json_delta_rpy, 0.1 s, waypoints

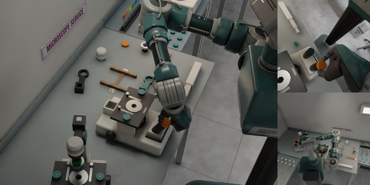R 321 28 157, 42 -13 -90, -89 -24 -39, 16, tips 15 25 124, 15 67 125, 6 46 62, -10 42 56, -22 42 51. Base. Camera 385 862 1186, 3 -68 -73, -99 -9 5

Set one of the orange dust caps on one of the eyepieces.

{"arm": {"position": {"x": 2.2, "y": -1.8, "z": -6.0}, "rotation": {"roll": 0.1, "pitch": 0.5, "yaw": -0.3}, "grip": 0.01, "thumb": {"thumb_x": 1.3, "thumb_y": 15.8, "thumb_z": -4.1}, "index": {"index_x": 2.7, "index_y": -14.3, "index_z": -4.2}, "middle": {"middle_x": 0.0, "middle_y": -0.5, "middle_z": 0.4}, "ring": {"ring_x": -0.2, "ring_y": 0.2, "ring_z": -0.3}, "little": {"little_x": 0.4, "little_y": 0.0, "little_z": 0.1}}, "base": {"forward": 0.1, "left": 0.0, "turn_left": 0.0}}
